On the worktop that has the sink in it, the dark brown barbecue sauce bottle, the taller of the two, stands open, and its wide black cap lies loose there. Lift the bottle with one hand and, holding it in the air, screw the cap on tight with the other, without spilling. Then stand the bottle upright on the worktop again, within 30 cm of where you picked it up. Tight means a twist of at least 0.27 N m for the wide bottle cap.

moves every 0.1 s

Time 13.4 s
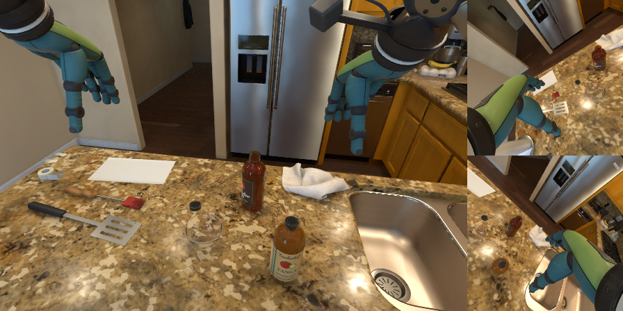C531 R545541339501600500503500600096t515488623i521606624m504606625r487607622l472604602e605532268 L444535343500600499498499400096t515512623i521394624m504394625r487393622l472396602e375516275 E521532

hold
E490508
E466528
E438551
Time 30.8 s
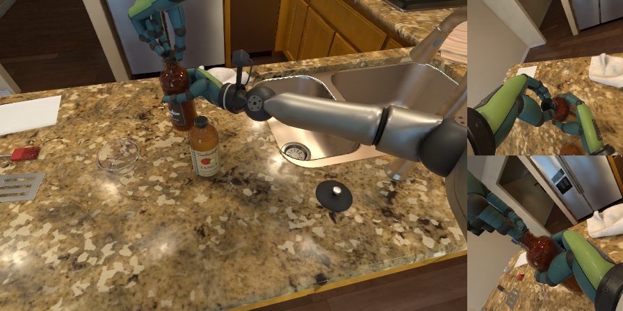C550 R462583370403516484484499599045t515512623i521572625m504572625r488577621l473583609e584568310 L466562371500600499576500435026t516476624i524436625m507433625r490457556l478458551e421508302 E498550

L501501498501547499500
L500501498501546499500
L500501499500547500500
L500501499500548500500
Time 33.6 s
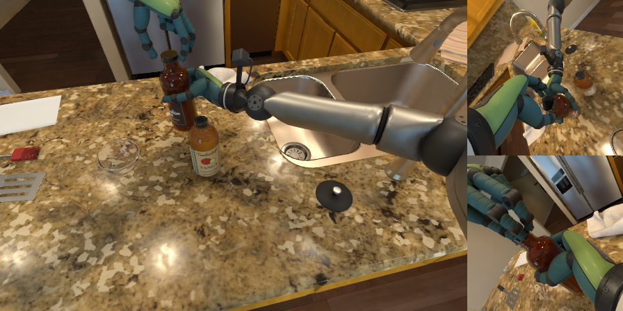C550 R462583370403516484483499599045t515512623i520572625m504572625r487576621l472582609e584568311 L466563371499600501400499491046t515484624i525423625m507423625r490457559l478459554e403538304 E498550

L501499498500452498500t499499500i498499500r500502506l501502505e464490476
L502499499500452498500t500498500i499502500l500500503
L501500499500451498500r500500503l500500503
L501500499500452499500r500500502
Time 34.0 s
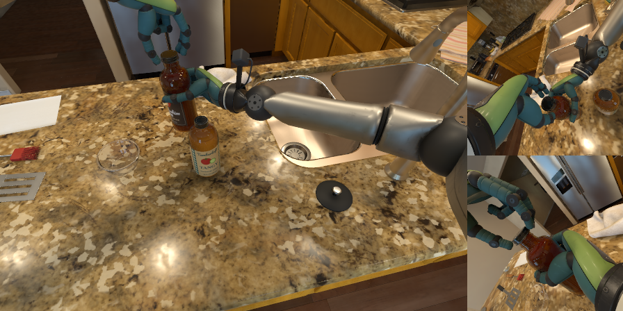C550 R462583370403516484483499599045t515512623i520572625m504572625r487576621l472582609e584568310 L466563371500600501432500427043t515482624i524424625m506424625r490459564l478460558e390533295 E498550

L501500499500454499500e500476493
L501500499500453499500l500500501
L501500499499453499500r500501501
L501500500499452499500
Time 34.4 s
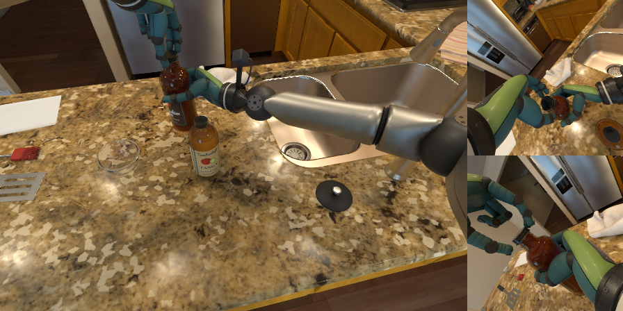C550 R462583370403516484483499599045t515512623i520572625m504572625r487576621l472582609e584568310 L466563371501600501496501400043t515482624i524424625m506424625r490460566l478461559e393523295 E498550

L500500501500451500500e532480513
L500500501500451500500e538481515
L500500500499451500500e542487517
L500500500499451500500e544493517
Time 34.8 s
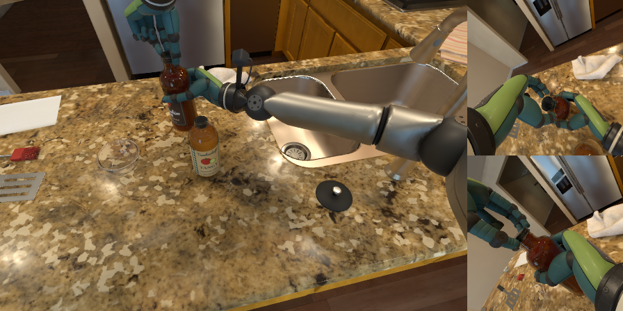C550 R462583370403516484483499599045t515512623i520572625m504572625r487576621l472582609e584568310 L466563371501600502564501423043t515482624i524424625m506424625r490460566l478461559e408516301 E498550

L501501499498451500500e547492515
L501502499498451500500e552484509
L501500500499454500500e548488507
L501498500500469500500e531498505
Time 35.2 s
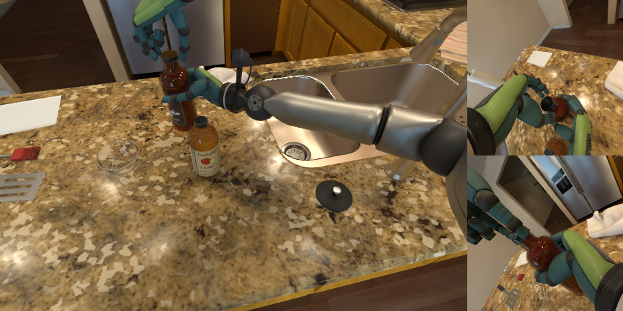C550 R462583370403516484483499599045t515512623i520572625m504572625r487576621l472582609e584568310 L466563371500600502598500481043t515482624i524424625m506424625r490460566l478461559e428511305 E498550

L501500499499489500500
L499500499499498500500
hold
hold
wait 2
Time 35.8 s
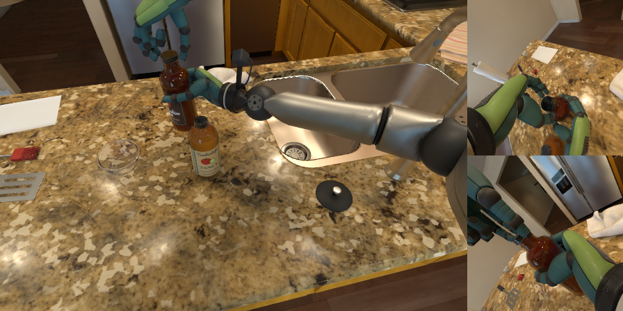C550 R462583370403516484483499599045t515512623i520572625m504572625r487576621l472582609e584568310 L466563371500600501599500486043t515482624i524424625m506424625r490460566l478461559e431512306 E498550

L500500500500501500500t500495500i500504500m500505500
hold
L500499500500501500500t500495500i500504500m500505500
Lt500496500i500504500m500505500
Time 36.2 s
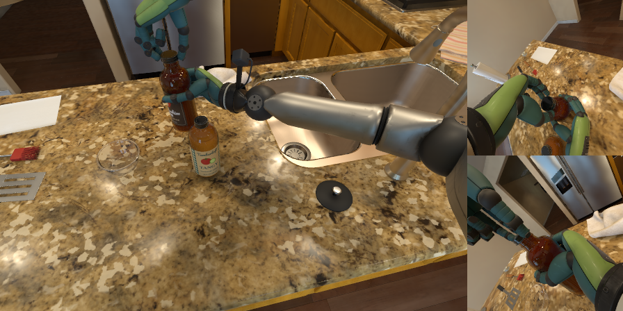C550 R462583370403516484483499599045t515512623i520572625m504572625r487576621l472582609e584568310 L466562371500600501599500485034t515478624i524429625m506429625r490460566l478461559e431512306 E498550

L500500500t500496500i500504500
Lt500501500i500504500m500499500
Li500501500m500499500
Lt501486497i499505499m500507498r500500499l501500499
Lt502472492i499511497m500514496r500500497l501500497
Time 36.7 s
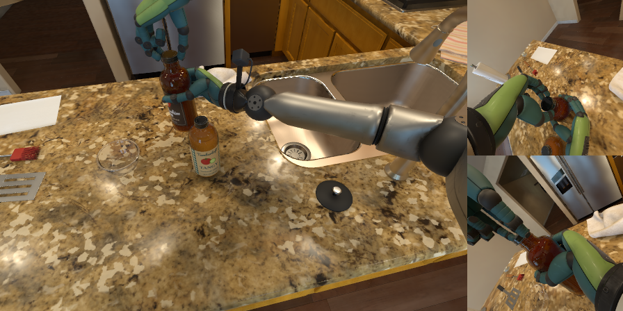C550 R462583370403516484483499599045t515512623i520572625m504572625r487576621l472582609e584568310 L466563371500600501599500485031t515477624i524431625m506430625r490460566l478461559e431512306 E498550

L500500500500503500500t502476493i499510497m500512496
L500500500500520500500t501477493i499511497r500500497
L500499499501537500500t501475492i498512497m499513495r500500497l501500498
L500499499501544500500t501474492m499514495l501499498e461492485
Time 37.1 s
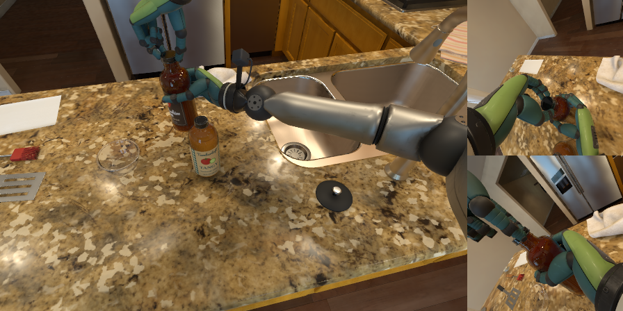C550 R462583370403516484483499599045t514512623i520572625m504572625r487576621l472582609e584568311 L466563371500600501586500449028t516475624i524432625m506431625r490460562l479460556e423511304 E498550

L500499499501547500500t502470490i498514496m499515494r500500497l500500498e459496484
L501499499500546500500t502467487i498516495m499517493r500500497l500500498e458503485
L500499499500547500500t503465486i498517494m499518492l500500498e459509485
L500499499501546500500t502466486r500499497l500499498e461513485
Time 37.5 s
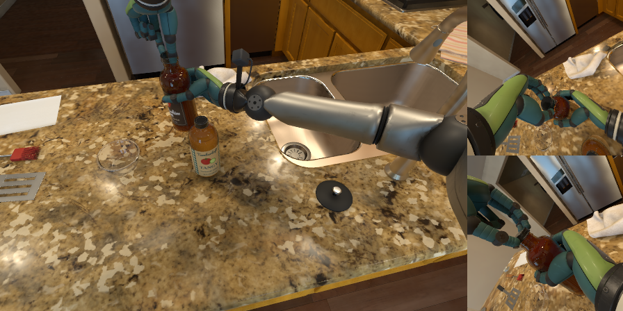C550 R462583370403516484484499599045t514512623i520572625m504572625r487576621l472582609e584568311 L466563371500600500533500406028t516474624i523432625m505432625r490460559l479460553e406511297 E498550

L500499499501546500500l500499498e464516486
L500499499501547500500e468520488
L500498500501546500500i498517495r499499499l500499499e475522492
L500498500501539500500e484520496
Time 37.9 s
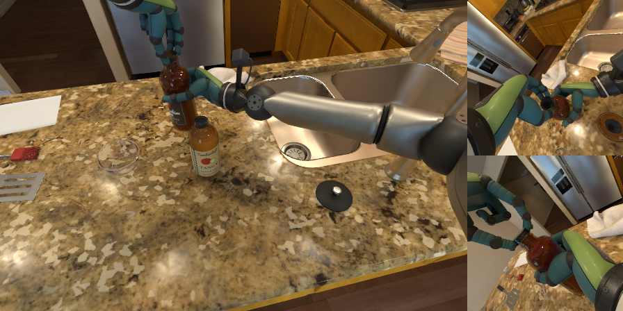C550 R462583370403516484484499599045t515512623i520572625m504572625r487576621l472582609e584567311 L466563371499600501466501406027t516474624i523432625m505431625r490459557l478459551e392519292 E498550

L500498500500533500500e490517499
L500498500500529499500t501467487r500498499
L499498501500528499500t500470489i498515496m501516494
L499498501500528500500t499473490i498513496m501515494
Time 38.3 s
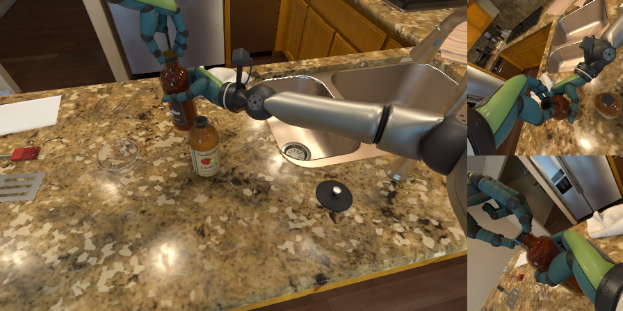C550 R462583370403516484484499599045t515512623i520572625m504572625r487576621l472582609e584567311 L466563371501600501429501430027t516474624i524432625m505431625r490457556l478458551e390527293 E498550

L500498500500528501500t499472490i498514496
L500499500501529501500t500468488i498516495m500517493
L500499500501529500500t501466487m500518493e513509511
L500498500500529500500e516506512
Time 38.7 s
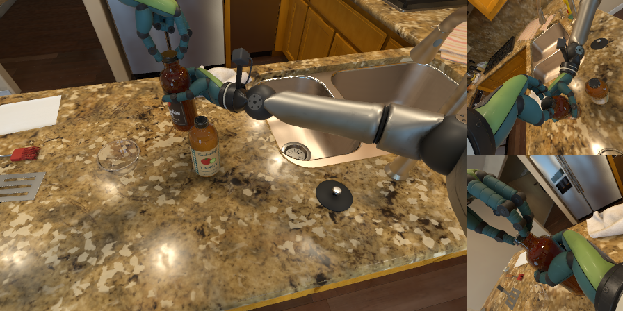C550 R462583370403516484484499599045t515512623i520572625m504572625r487576621l472582609e584567311 L466563371501600501406501467027t516474624i524433625m505432625r490457556l478458551e393533297 E498550

L500498500500529501500e520505514
L500499500500529501500e523504515
L500499500500527501500t497467486m500517492e525502514
L500500500500495500500e496499497
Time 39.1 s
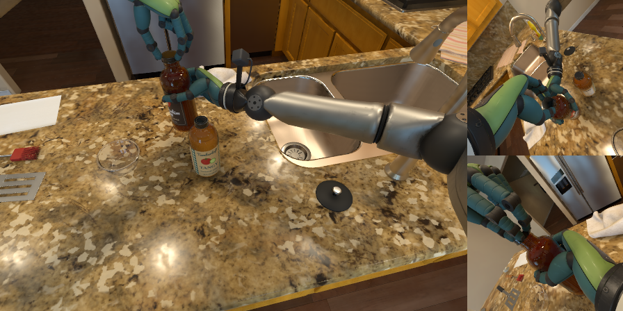C550 R462584370403516484484499599045t515512623i520573625m504572625r487576621l472582609e584567311 L466562371501600501400501502021t519470623i523435624m505433625r490457556l478458551e402535303 E498550

Lt494468487i498516495
Lt502472488i498510497m500515494
hold
hold
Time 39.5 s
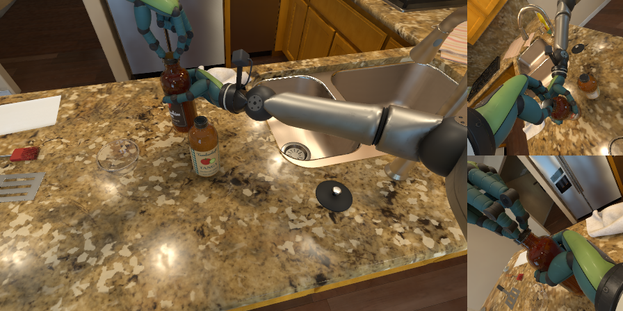C550 R462584370403516484484500599045t515512623i519573625m504572625r487576621l472582609e584568310 L466562371501600501401501489017t515468623i523438624m505433625r490457556l478458551e399534301 E498550

L498502500500503501500
R500496500 L499503501500507501500
L499503501500508501500
L499503500501508501500
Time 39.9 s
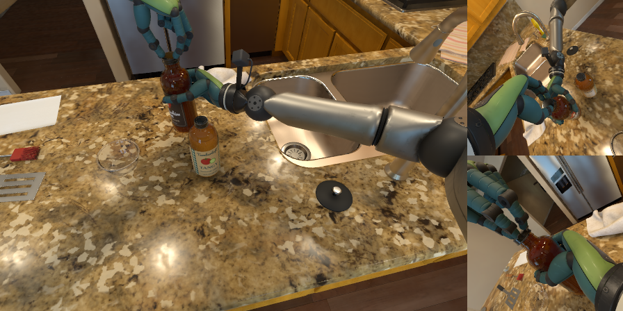C550 R462584370403516484483500599045t515512623i519573625m504572625r487576621l472582609e584569310 L466562371501600501400501499018t517468623i523437624m505433625r490457556l478458551e401534303 E498550

L499503500501508501500
L499503501500509501500
L500504501500509501500
L500504500500508501500
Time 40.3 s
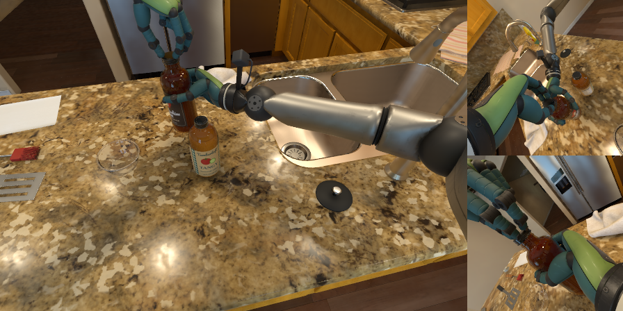C550 R462584370403516484484499599045t514512623i519573625m504572625r487576621l472582609e584568310 L466562371501600501401501511018t520468623i522437624m505434625r490457556l478458551e405535305 E498550

hold
L499504500
hold
hold
Rt503533494i501481496m500490497r501494499l499497500
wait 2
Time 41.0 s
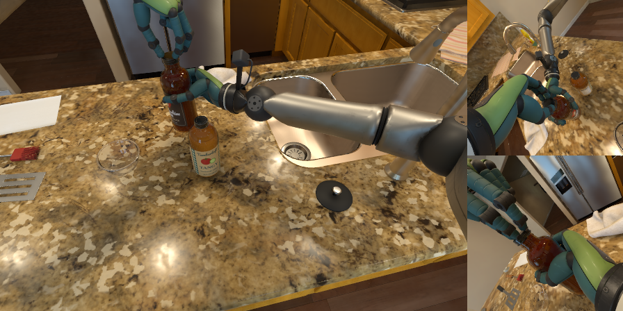C550 R462584370403516484484499599045t514512623i520573625m504572625r487576621l472582608e584568311 L466562371501600501401501515018t521468623i522437624m505434625r490457556l478458551e406535305 E498550

Rl500496501 L499504500500504501500
L499504500500508501500
L500505500500509501500
L500504500500509501500
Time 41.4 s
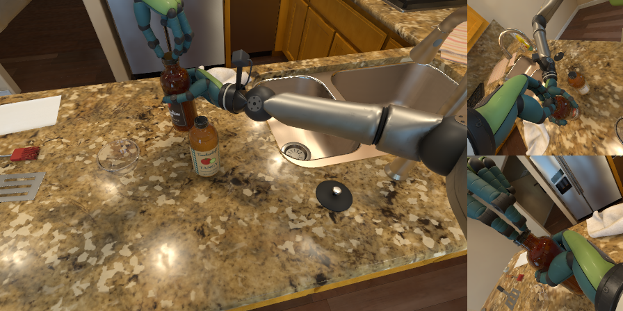C550 R462584370402516484484499599045t513512623i520573625m503572625r487576621l472582609e584568311 L466562371501600501403501524018t523468623i522436624m505434625r490457556l478458551e409535307 E498550

Rt504533494l500497500 L499504500500509501500
L499504500500509501500
hold
hold
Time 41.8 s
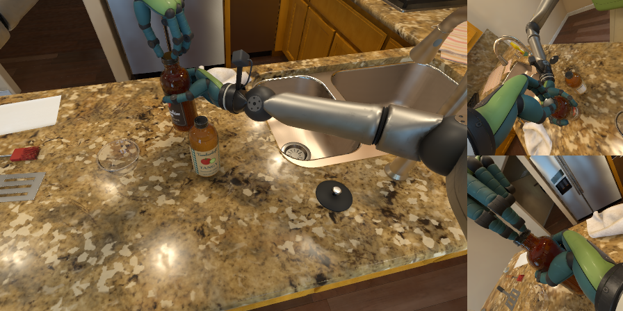C550 R462584370402516484484499599045t513512623i520573625m503572625r487576621l472583609e584568311 L466562371502600501406501534017t525467623i522436624m505434625r490457556l478458551e413535308 E498550

hold
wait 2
L499505500500505501500
Rt505533495l500496501 L499505500500509502500
L499505501500509502500t494473488i500512496
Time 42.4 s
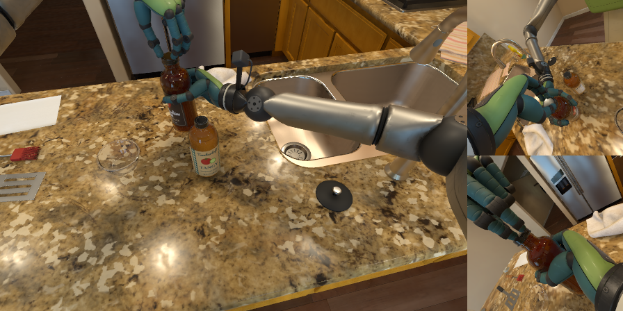C550 R462584370402516484484499599045t513512623i520573625m503572625r487576621l472583609e584568311 L466562371502600501408501539017t526467623i522436624m505434625r490457556l478458551e415535309 E498550

L499504500500509501500
hold
Rt506533494l500498500
L499504500501501502500
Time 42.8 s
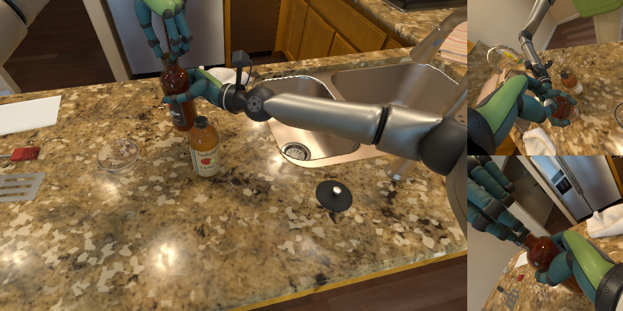C550 R462584370402516485484499599045t514512623i520573625m503572625r487576621l472583609e584568311 L466562371502600501412502547016t528467623i523437624m505435625r490457556l478458551e419534310 E498550

hold
hold
Rl499496501
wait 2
Rl500498500 L499505500500499502500t497477490i499509497m501511495r500500501
Lt494492498i500500499m501502498r500501504l501502502
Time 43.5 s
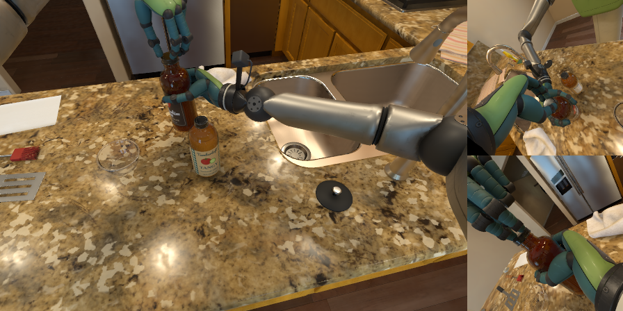C550 R462584370402516485484498599045t514512623i520573625m503572625r487576621l471583609e584568311 L466562371501600501412501547016t528468623i523437624m505435624r490457556l478458551e419534310 E498550

Lt492509501i501491501m501493500r500503508l500501504
Lt491515502i501487502m501489501r500501506l500502505
Lt489517501i501486502m501489501r500501503
Rl500496501 L499504500500497501500t490513500i501490501m501494501r500500502l500500502
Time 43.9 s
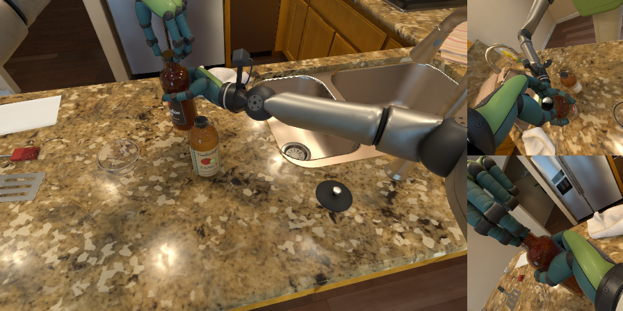C550 R462583370402515484484498599045t516513623i520573625m504572625r487576621l472582609e584568310 L466563371501600501412500547040t519480624i524425625m506425625r490459563l478461556e419534310 E498550

L499501500500485500500t495504500i500498500m500499500r500500502l501500502e478499493
L500501500500472500500t499499500i500501500r500500502e463500486
Rt502532494r500494499l500499500 L499502499500466499500i500502500r500500502l500500502e459502483
L500503499500465499500l500500502
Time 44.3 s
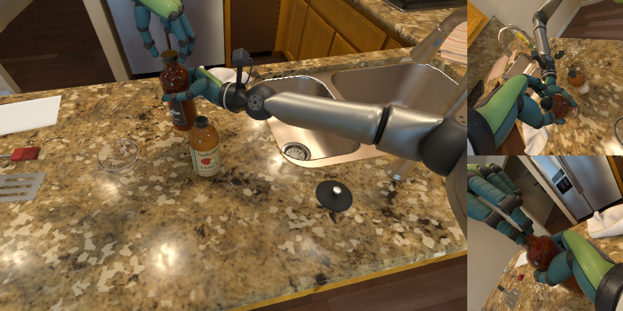C550 R462583370403516484483499599045t516513623i520573625m504572625r487576621l472582609e584568310 L466564371500600501401500515044t514483624i524423625m506424625r490459565l479461558e406535305 E498550

L500502499500465499500
L500501499500468499500
L500501499500479499500
hold
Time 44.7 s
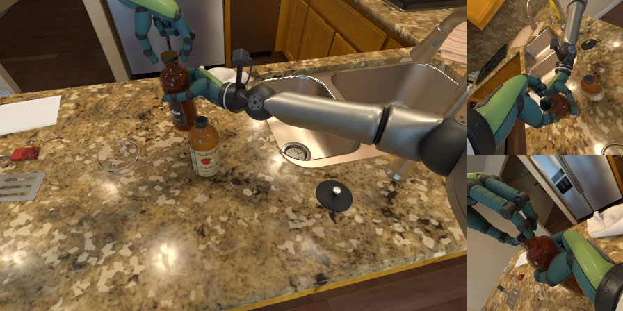C550 R462583370403516484483499599045t516513623i520573625m504572625r487576621l472582609e584568311 L466564371500600501404500471044t514483624i524424625m506424625r490459566l478461559e395534299 E498550

L501500500
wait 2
Rt501532495r501493498 Lt501498500i500503500m500502500
L501500501500501500500t501495500i500505500m500505500
Li500505500
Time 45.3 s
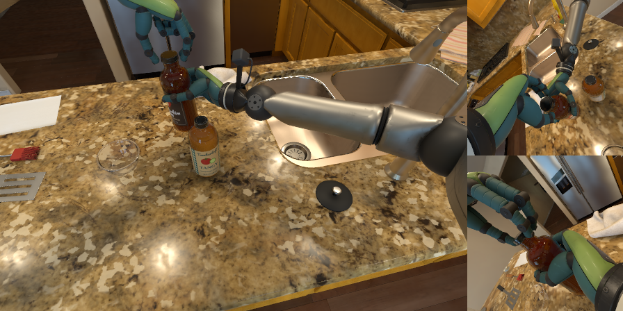C550 R462583370403516484483499599045t515512623i520573625m504572625r487576621l472583609e584568310 L466564371500600501404501471039t515481624i524426625m506426625r490459566l478461559e395534299 E498550

Lt500496500i500505500m500505500
Lt499500500i500505500m500505500
Lt500502500i500505500
Li500506500m500502500
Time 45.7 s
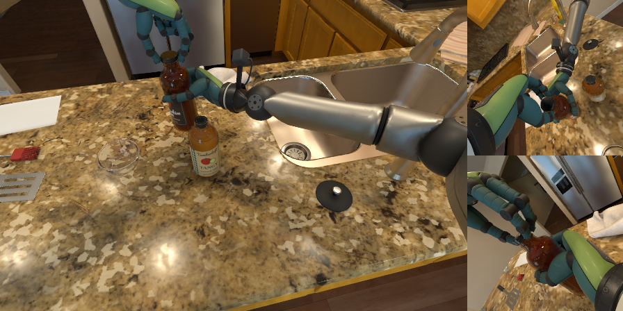C550 R462583370403516484483499599045t515512623i520573625m504572625r487576621l472583609e584568310 L466564371500600501404501471033t515480624i524432626m506432625r490459566l478461559e395534299 E498550

Lt501486497i499505498m500504498r500500499l500500499
Lt502471492i498510496m500511495r500500497l501500497
L500500500500501500500t503466489i498513495m500513494
L500500500500506500500i498515496m500514495r500500497l501499497
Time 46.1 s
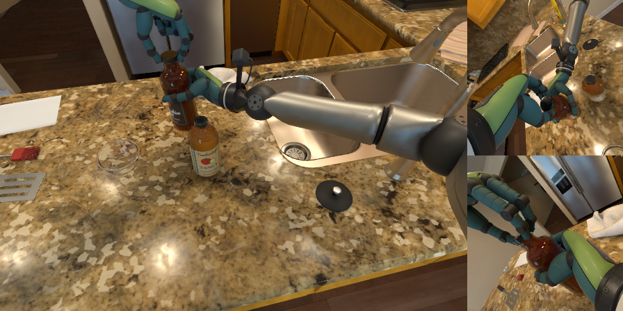C550 R462583370403516484484499599045t515512623i520573625m504572625r487576621l472583609e584568310 L466564371500600501404501472029t516477624i524433625m506433624r490459564l479461557e395535299 E498550

L500499500500510500500t502468489i498516495m499515494r500500497l501500498e507499504
L500499500500512500500t502466487i497518494m499517493l500500498
L500499500501513500500r500500497l500500498
L500500500501513500500t500466487l500500498
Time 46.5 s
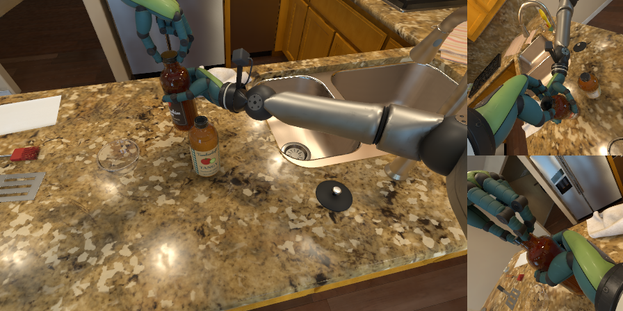C550 R462583370403516484484499599045t515512623i520573625m504572625r487576621l472583609e584568311 L466564371501600501401501489027t519476624i523433625m505434624r490460561l479460554e399535302 E498550

L500500500500513501500t498466487r500499497l500499498
L500500500500513501500
Rt503533494r500494499l501498500 L501499500500512500500t497466487m501514494r500499498l500499498
L500499499500508500500
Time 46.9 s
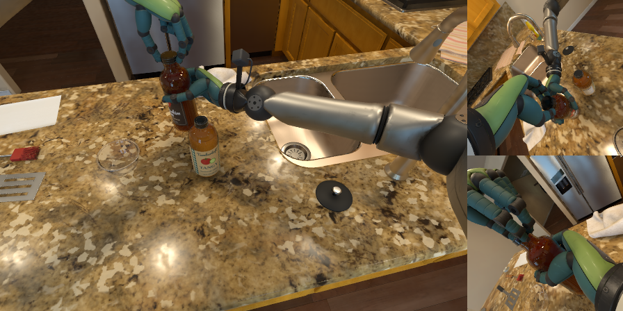C550 R462583370403516484484499599045t515512623i520573625m504572625r487576621l472583609e584567311 L466564371501600501400501507027t520476624i523433625m505435624r490459558l479459552e404536304 E498550

Lt495466487r499499498l500499499
hold
hold
hold
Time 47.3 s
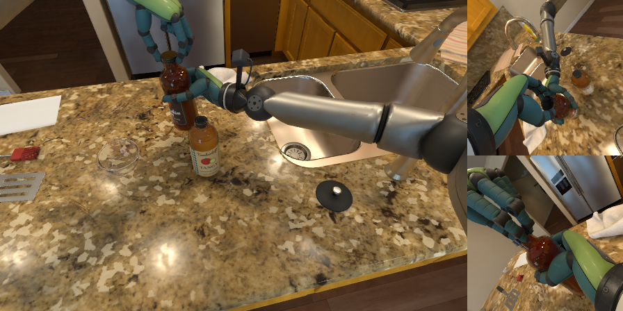C550 R462583371402516485484498599045t515512623i520573625m504572625r487576621l473583609e584567311 L466564371501600501400501509027t519476624i523433625m506435624r490458556l478458551e404536305 E498550

L500500499500506500500t494466487i499518494m500513495r500499499
L500500499500511501500
L500500500500513501500
L500499500500513500500t493466486
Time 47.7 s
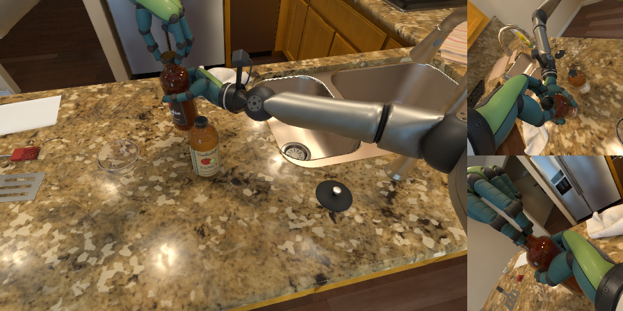C550 R462583371402516485484498599045t515512623i520573625m504572625r487576621l473583609e584567311 L466564371501600501403500523027t519476624i524433625m506435624r490457556l478458551e408536306 E498550

L500499499500509500500
hold
Rl499497500
Lt492466486
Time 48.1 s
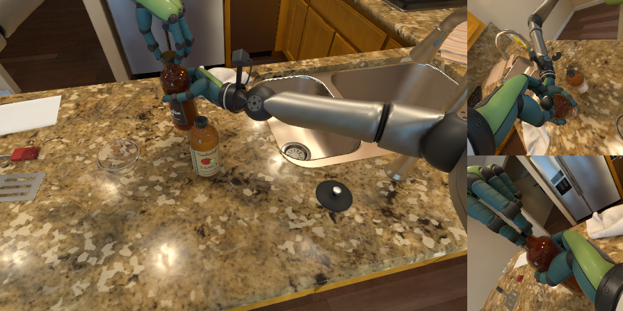C550 R462583371402516485485498599045t515512623i520573625m504572625r487576621l472582609e584566311 L466564371501600501404501528027t519476624i524433625m506435624r490457556l478458551e410536307 E498550

hold
Rl500496501
hold
hold
Rl500498500 L500500499500501501500t495482495i499509497m500507497
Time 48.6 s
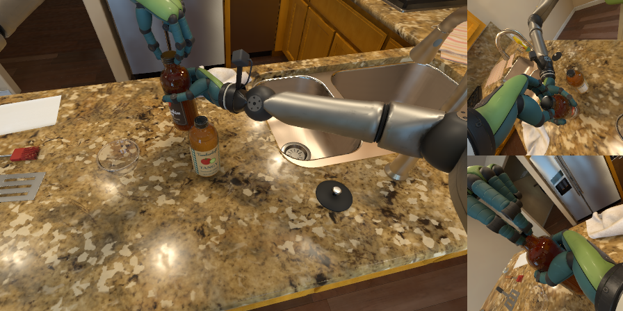C550 R462583371402516485485498599045t515512623i520572625m504572625r487576621l472582609e584566311 L466564371501600501404501527027t517476624i524433625m506434625r490457556l478458551e410536307 E498550

L500500499500500501500t501500500i500501500m500501500
Lt500501500i500499500m500499500
Lt500501500i500499500m500498500
Lt499501500i500498500m500498500
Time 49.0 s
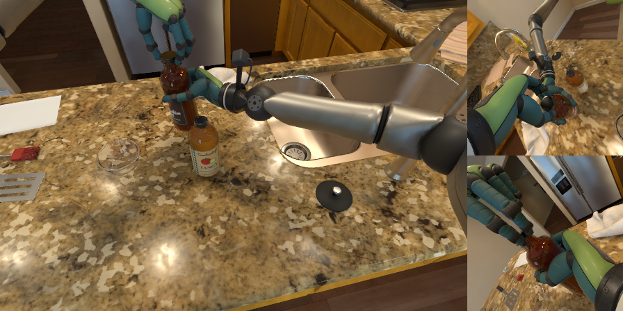C550 R462583370403516484484499599045t515513623i520573625m504572625r487576621l472583609e584567311 L466564371500600501404500527032t518479624i525431625m505432625r490457556l478458551e410536307 E498550

Rl500496501 L500498500t499502500i500497500m500498500
L500488500t498505500i500493500m501492500r500501504l501502502e503490500
L498478498500499500500t498504500i499495500m501492500l501503503e502485498
Rl500498500 L491475489500495500500t498502500m501495500r500502507l500502505
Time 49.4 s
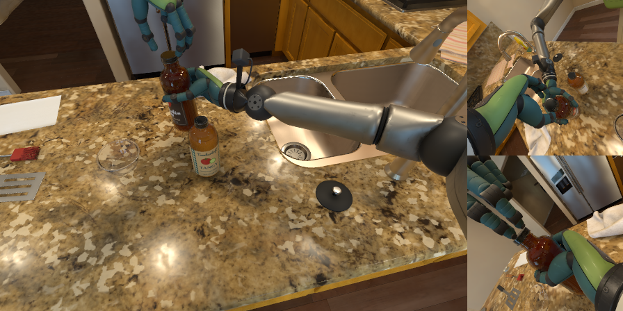C550 R462583370403516484484499599045t515513623i520573625m504572625r487576621l472582609e584568310 L465558370500600501403500526043t516483624i524425625m506425625r490458559l479461554e411533307 E498550

R499499501 L482480481500491500500
R492498505 L473488472500487500500r500500503
R486498512500499500500 L467493465499484500500r500500502l501500502
R478499519499498501500 L464495463499483499500t500499500r500500502e445502459
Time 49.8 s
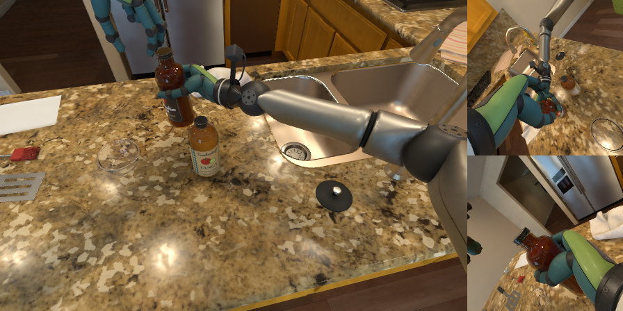C550 R458583374403516483482499598045t515513623i520573625m504572625r487576621l472582609e580573311 L453553358500600501400499505043t515483624i524425625m506424625r490459564l478461557e392532296 E498550

R474501525499498501500 L465495463500483499500l501500502
R471502529 L465496462500482500500r500500502l500500502
R471505529500499500500 L464496463499482500500
R476511523 L465495464499483500500
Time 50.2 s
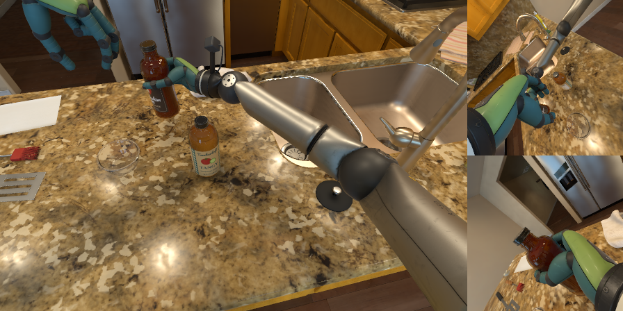C550 R447585385403514480480500598045t515513623i520573625m504572625r487576621l472582609e557585310 L439551344500600501402500482042t515482624i524425625m506424625r490459566l478461559e372533277 E498550

R483517517 L465495463499483500500
R491520508501501499500e477503496 L467496464499484500500
R497520503502501498500e490502498 L470497468499485500500
R500515501e496501499 L477497476500489500500
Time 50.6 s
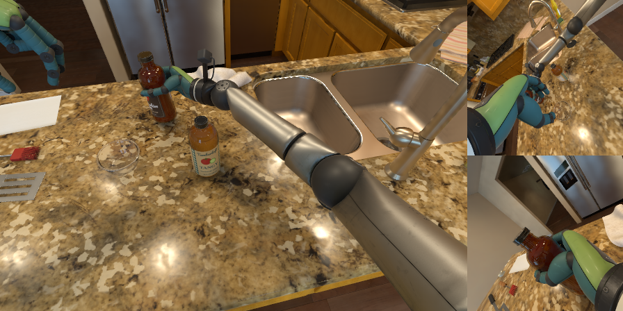C550 R443595389403515480480499598045t515513623i520573625m504572625r487576621l472583609e545588308 L423549327500600500410500456042t515482624i524425625m506424625r490459566l478461559e361537257 E498550

R500510500e498500500 L483497483500492500500
R500507500e499499500 L492499491
R500505500e500499501
R500502500500500499500e500498501 L500500500
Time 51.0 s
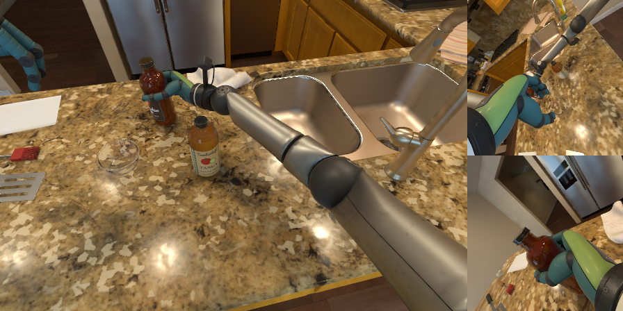C550 R442597389403515481480498598045t515513623i520573625m504572625r487576621l472582609e545588307 L420549324500600500413500452042t515482624i524425625m506424625r490459566l478461559e359538250 E498550

Re500498501
hold
hold
R501502500500500500500t501524497i500485497m501492498r500495499
Rt500508499i500495499m500497499r500498500l500499500e502498502
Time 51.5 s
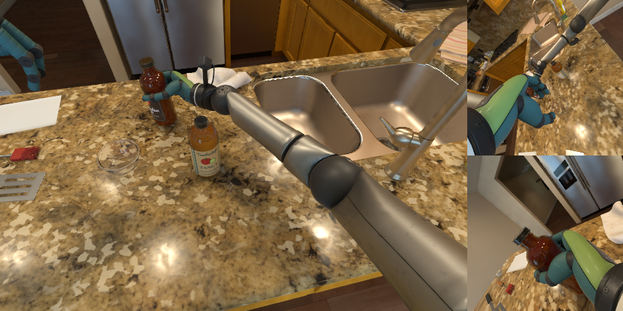C550 R443597389403516480480498598045t516512623i521573625m504572625r487576621l472582609e545588307 L420549324499600500412500452042t515482624i524425625m506424625r490459566l478461559e359538251 E498550

Rt500499500i500501500m500501500r500501500l500501500
Rl500502500
R500501500t500499500i500502500m500502500r500502500l500502500
Rt499499500i500502500m500502500r500503500l500503500
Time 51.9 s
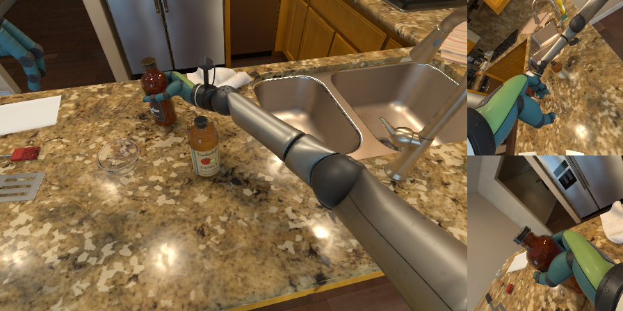C550 R443598389403516480480498598050t516509623i521575625m504574625r487577621l473584609e545588308 L420549324499600500412500452042t515482624i524425625m506424625r490459566l478461559e359538251 E498550

Rt499496500i500507500m500507500r500507500l500504500
R500499501t499489501i500514500m500515500r500512500l500505500
R506499502t500483500i500518500m500519500r500515500l500511497
R513498503t500481498i500518500m500520500r500514500l500513495 L500500500500499500500
